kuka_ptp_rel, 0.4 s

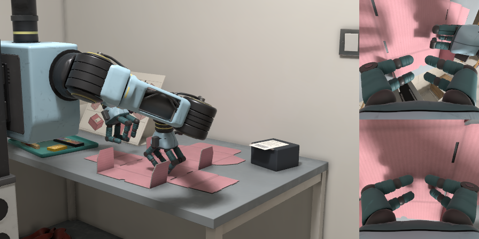R joints 63 29 -78 95 -115 84 -30, 475 -66 13, 7 8 -99, 6 -100 -7, 18, tips 19 -17 109, 19 17 110, -19 29 118, -19 -17 109. L joints 63 50 -74 114 -92 62 -29, 426 52 91, 2 -56 -83, 5 -83 56, 18, tips 19 17 109, 19 -17 110, -19 -17 109, -19 17 109. Torso joints 648. Base. Camera -595 -1122 485, 72 67 -20, 68 -73 0

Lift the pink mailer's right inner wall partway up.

R: PTP_REL {A1 -2.35, A2 16.10, A3 7.33, A4 -1.18, A5 14.23, A6 -2.98, A7 -18.77}
R: GRIP(18.0)
R: SET_middle({middle_x 0.0, middle_y -14.3, middle_z -9.0})
L: PTP_REL {A1 5.12, A2 -22.57, A3 -4.71, A4 -28.45, A5 -3.16, A6 5.68, A7 -3.75}
L: GRIP(17.9)
